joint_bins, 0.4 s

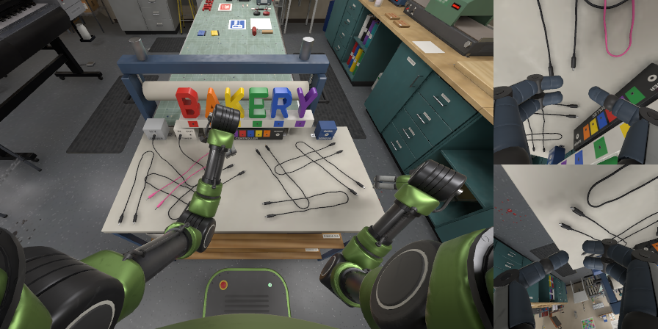R joints 42 7 135 -12 -104 -120, 424 -482 136, 48 12 -87, 10 98 19, 17, tips 0 -17 129, 12 17 131, -12 16 130. L joints -20 25 107 -27 -100 -144, 596 83 124, 3 -5 -100, 88 47 0, 31, tips 0 25 130, 12 -24 131, -12 -24 131. Torso joints 545. Base. Head 0 55. Camera 106 -1 720, 57 0 -82, 0 -100 0

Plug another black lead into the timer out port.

128 128 128 128 128 128 34 128 128 128 128 128 128 128 128 128 122 111 106 125 159 151 64 128 128 128 128 128 128 128 128 128 128 128 128 128 128 128
